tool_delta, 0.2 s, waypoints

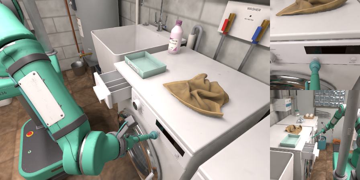R 80 486 316, 59 60 53, 67 0 -75, 40. Camera 1237, 1 63 78, 100 -1 0

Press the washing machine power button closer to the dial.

R505502513499500500500
